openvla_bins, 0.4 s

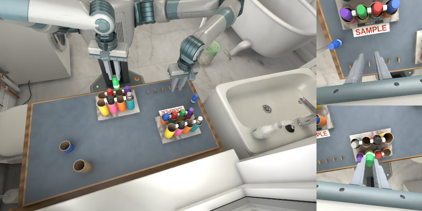R -189 -126 657, -11 48 87, -99 -8 -8, 21. L 93 -91 788, -12 47 88, -95 19 -23, 30. Base. Camera 778, 11 -47 -88

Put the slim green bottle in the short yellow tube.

123 140 165 129 125 123 23 191 138 144 128 128 128 59 128 128 128
